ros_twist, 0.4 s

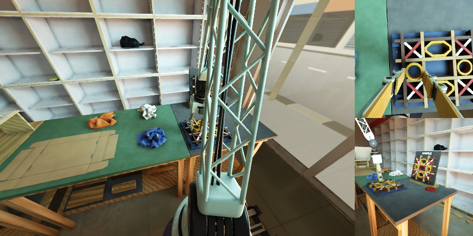R 359 -428 80, 7 -7 -99, -71 -70 0, 57. Base. Camera 37 145 651, 52 -59 -61, -75 -66 0

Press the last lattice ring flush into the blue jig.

twist: {linear: {x: 0.003, y: 0.000, z: -0.007}, angular: {x: 0.00, y: 0.00, z: 0.04}}
gripper: {position: 0.047}
cmd_vel: {linear: {x: 0.000, y: 0.000}, angular: {z: 0.000}}
